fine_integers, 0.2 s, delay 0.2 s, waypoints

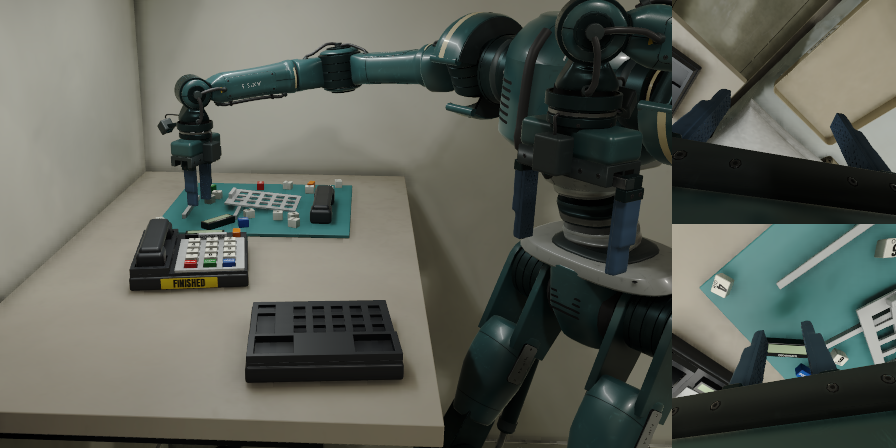R 429 -592 62, -1 0 -100, -81 -58 1, 38. L 397 309 238, 0 0 -100, 0 100 0, 110. Base. Camera 980 802 497, -50 -80 -32, -85 53 1
42871,-59233,6190,27850,-14369,-158,3765,39732,30935,23767,-3,31415,0,11000,0,0,0

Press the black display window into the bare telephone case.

41799,-57168,5912,31066,-4401,-181,3765,39738,30928,23763,-4,31415,0,11000,-29,-16,-2
